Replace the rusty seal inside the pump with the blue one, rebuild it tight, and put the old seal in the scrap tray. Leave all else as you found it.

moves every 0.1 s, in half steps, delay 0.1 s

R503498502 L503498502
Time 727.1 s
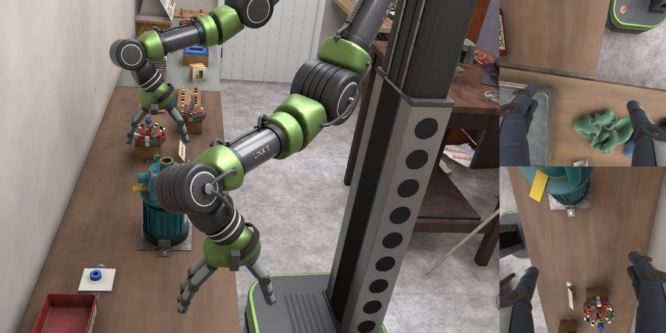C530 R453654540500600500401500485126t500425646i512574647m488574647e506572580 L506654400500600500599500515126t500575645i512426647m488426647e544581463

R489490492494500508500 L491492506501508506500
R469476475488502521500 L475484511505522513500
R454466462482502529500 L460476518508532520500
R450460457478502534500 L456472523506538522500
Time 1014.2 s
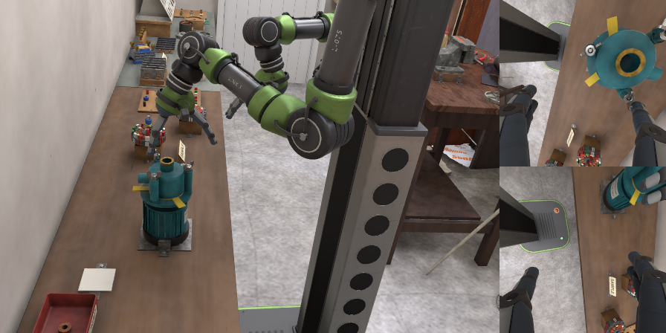C530 R517641552474595485405472490126t500425646i512574647m488574647e588575603 L473644517516599506407517468126t500580643i512426647m488426647e544601464

L528500503t500495502
L527500493t500494503
L524500483t500493503
L519500474
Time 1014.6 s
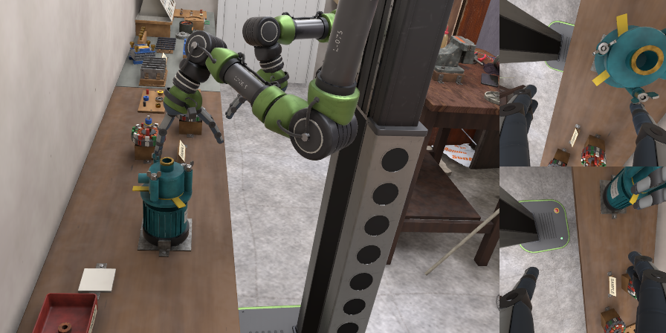C530 R517641552474595485405472490126t500425646i512574647m488574647e588575603 L477644518516599506406517469126t500578644i512426647m488426647e546601462

L510500468t500495502
L503500465
L494500464
L486500468t500501500
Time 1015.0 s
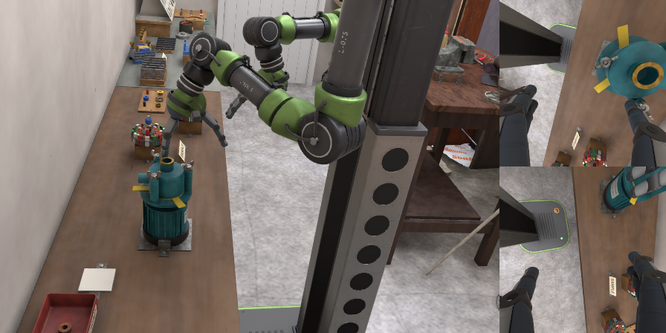C530 R517641552474595485405472490126t500425646i512574647m488574647e588575603 L479644514516599506406517470126t500571647i512426647m488426647e550601459

L480500476t500503499
L476500485t500504499
L473500496t500506498
L474500506t500506497
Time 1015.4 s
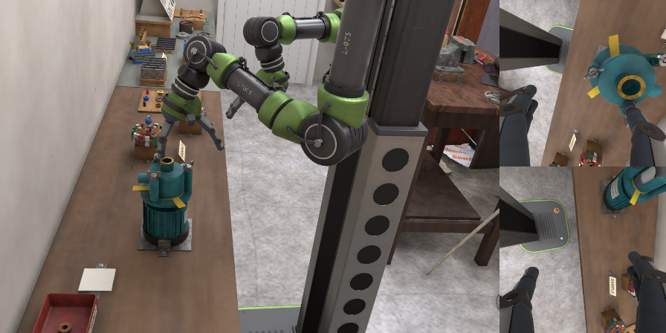C530 R517641552474595485405472490126t500425646i512574647m488574647e588575603 L476644510517598506406518469126t500570648i512426647m488426647e550601459

L478500517t500506497
L484500523
L492498529t500505498
L498498533
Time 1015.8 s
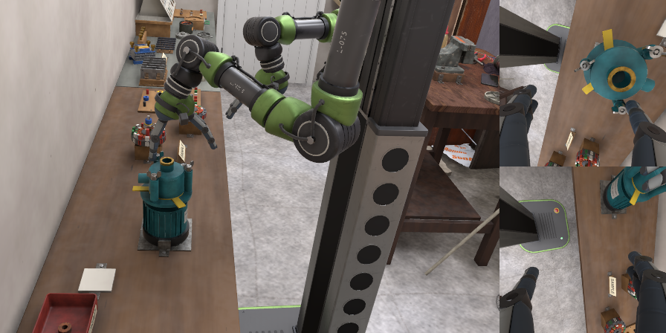C530 R517641552474595485405472490126t500425646i512574647m488574647e588575603 L472644511517598506407518469126t500575646i512426647m488426647e546601462

L507500532t500502499
L515500530
L523500523t500498501
L526498516t500496502
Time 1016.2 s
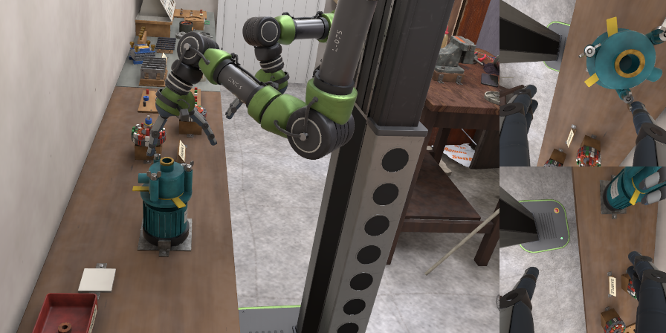C530 R517641552474595485405472490126t500425646i512574647m488574647e588575603 L472644517516599506407517468126t500580643i512426647m488426647e544601464

L528500503t500495503
L526500494t500494503
L524500483t500493503
L520500475t500493503
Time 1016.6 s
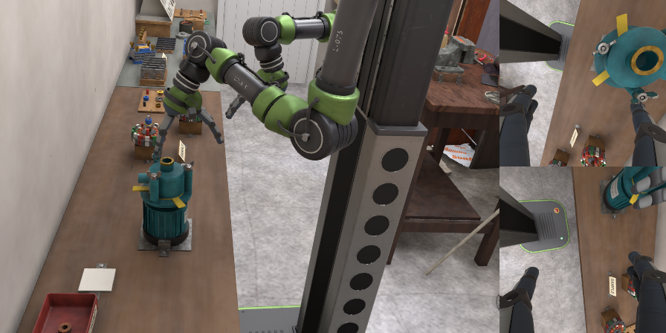C530 R517641552474595485405472490126t500425646i512574647m488574647e588575603 L476644518516599506406517469126t500579644i512426647m488426647e546601462

L512500469t500494502
L504502463
L497502463t500498501
L486500468t500503499
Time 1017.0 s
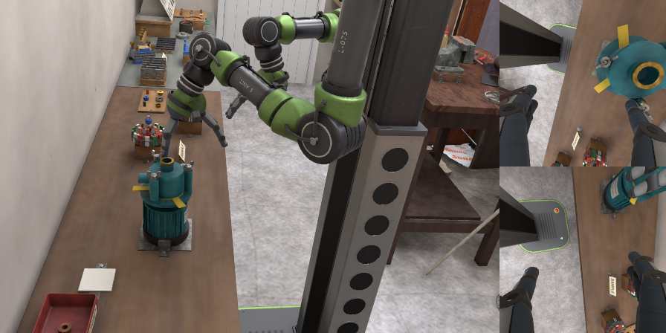C530 R517641552474595485405472490126t500425646i512574647m488574647e588575603 L479644514516598506406517470126t500572647i512426647m488426647e550601459

L480500476
L476500485t500506498
L475500494
L475498504t500506497
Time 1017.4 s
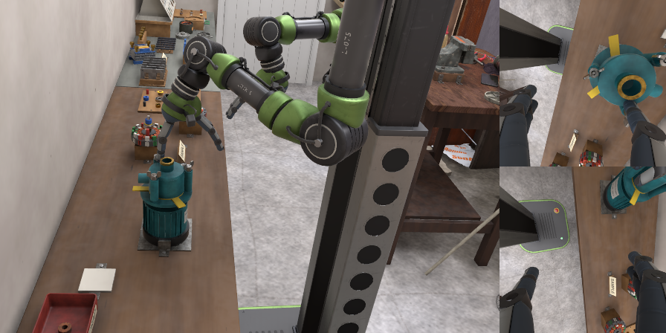C530 R517641552473595485405472490126t500425646i512574647m488574647e588575603 L476644510517598506406518469126t500571647i512426647m488426647e550601459

L478498514t500505498
L484498523t500505498
L490500527t500504498
L497500532
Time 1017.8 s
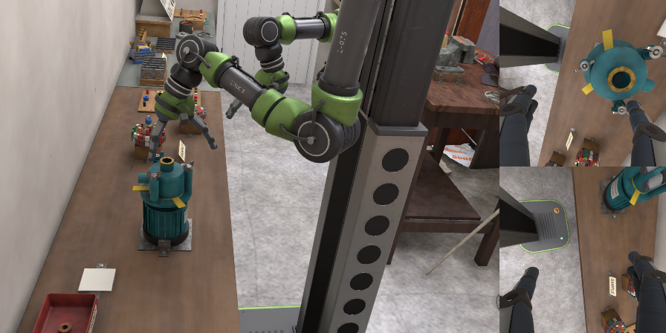C530 R517641552474595485405472490126t500425646i512574647m488574647e588575603 L472644511517598506407518469126t500576645i512426647m488426647e547601462

L507500532
L515498530t500499500
L518498523
L521500512t500496502
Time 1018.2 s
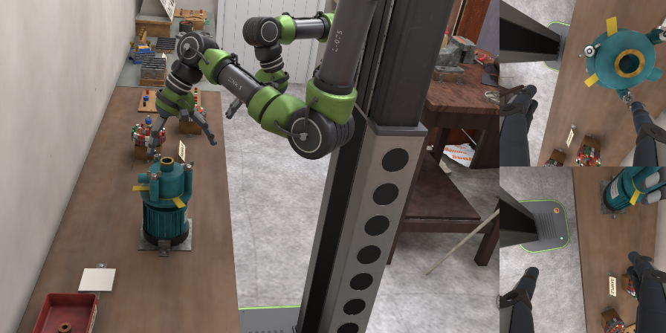C530 R517641552474595485405472490126t500425646i512574647m488574647e588575603 L472644516516599506407517468126t500580643i512426647m488426647e544601464

L521500505t500495503
L520500500t500494503
L520500497t500492504
L519500494t500490504
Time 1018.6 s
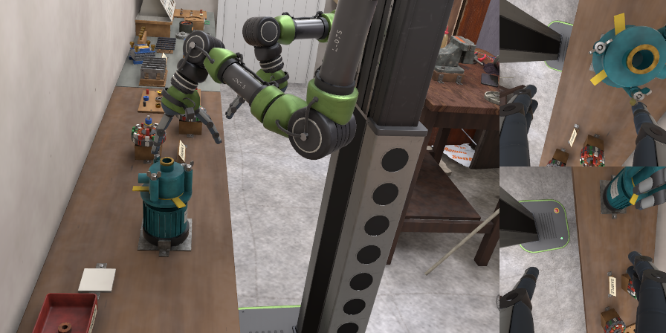C530 R517641552474595485405472490126t500425646i512574647m488574647e588575603 L475644518516599506406517469126t500581643i512426647m488426647e545601463

L519500491t500489505
L519500487t500488505
Lt500487505
L515502489t500486506
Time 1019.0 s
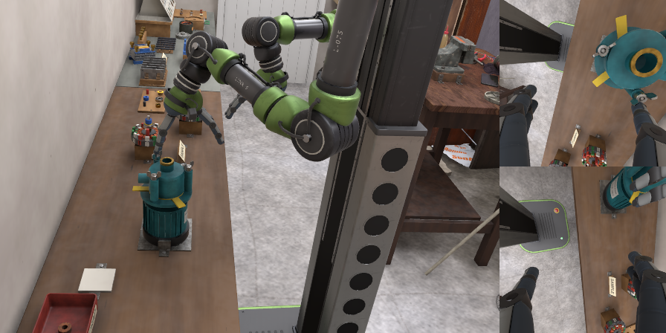C530 R516641552474595485405472490126t500425646i512574647m488574647e588575603 L477644518516599506406517470126t500581643i512426647m488426647e547601462

L514502490t500485506
Lt500484506
Lt500483506
Lt500483506
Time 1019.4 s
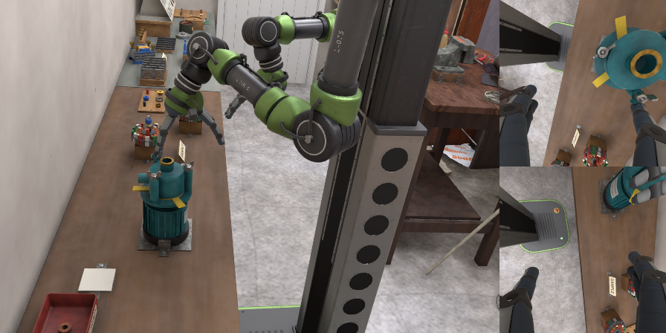C530 R516641552474595485405472490126t500425646i512574647m488574647e588575603 L477644517516599506406517471126t500580643i512426647m488426647e548601461

L511500495t500483506
L505500503t500484506
L503488507t500483506
L504466505
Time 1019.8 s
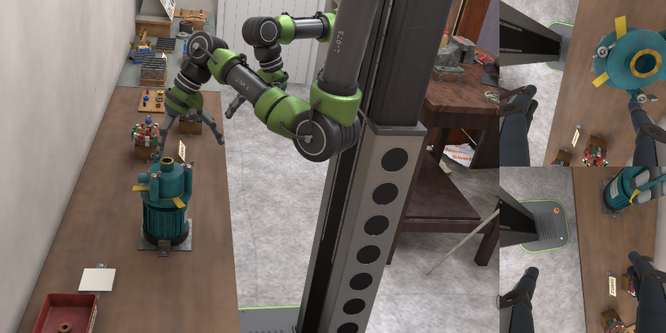C530 R516641552474595485405472490126t500425646i512574647m488574647e588575603 L477644517516599506406517471126t500577645i512426647m488426647e547601461

L502446494t500495502
L500438483499496502500t500509497
L498444464498496506500t500513496
L498456444496496509500
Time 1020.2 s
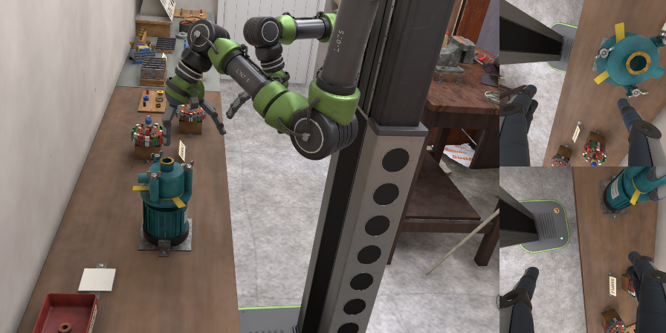C530 R517641552474595485405472490126t500425646i512574647m488574647e588575603 L477636517516599506406517469122t500564649i512426647m488426647e546601463

L498468427493496513500
L498474417494496515500t500502499
L499476418494496515500
L499476423494496515500
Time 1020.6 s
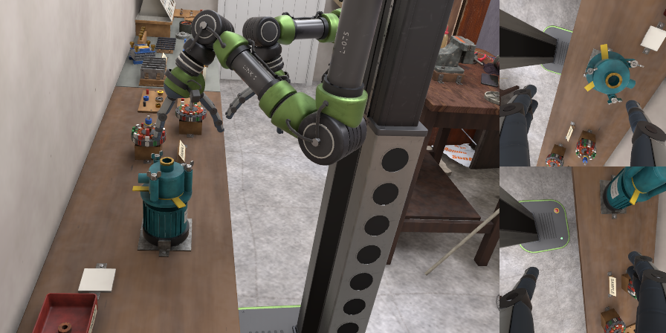C530 R517641552474595485405472490126t500425646i512574647m488574647e588575603 L476629506508600503406509466126t500574646i512426647m488426647e551601458

L500480438495496511500
L498488462497496508500
L498494482498498503500
hold
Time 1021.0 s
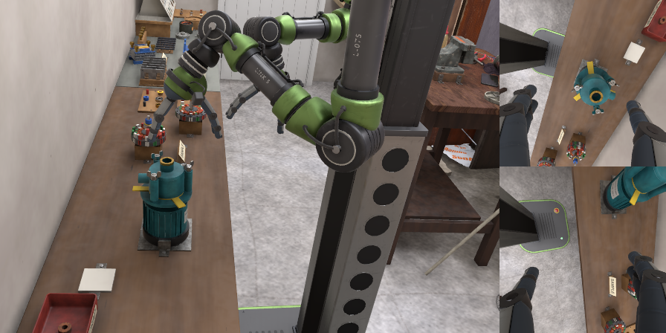C530 R517641552474595485405472490126t500425646i512574647m488574647e588575603 L476625494501600501407501464126t500575646i512426647m488426647e557600454

L500500497
hold
hold
hold
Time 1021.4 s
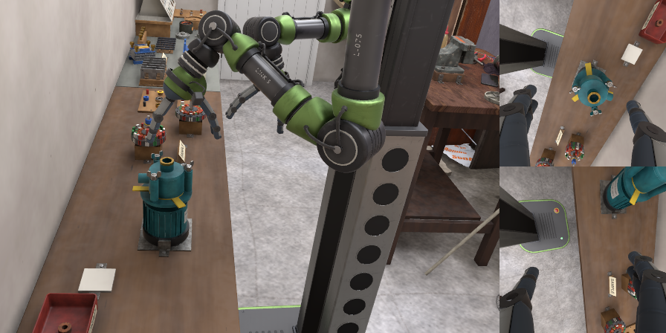C530 R517641552474595485405472490126t500425646i512574647m488574647e588575603 L475625493500600500407500464126t500575646i512426647m488426647e558600454

hold
hold
hold
hold
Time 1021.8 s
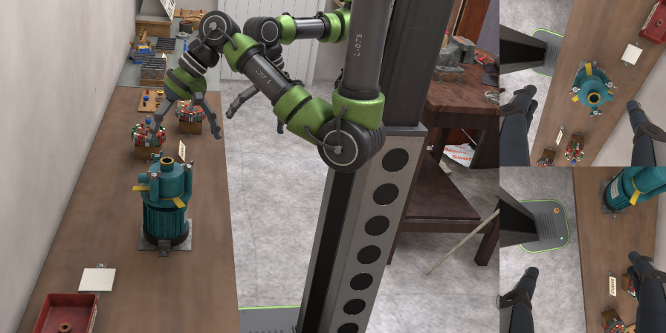C530 R517641552474595485405472490126t500425646i512574647m488574647e588575603 L476625493500600500407500464126t500575646i512426647m488426647e558600454

hold
hold
hold
hold
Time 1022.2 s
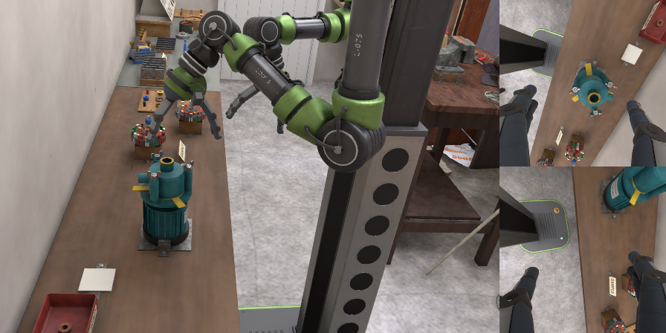C530 R517641552474595485405472490126t500425646i512574647m488574647e588575603 L475625493500600500407500464126t500575646i512426647m488426647e558600454

done
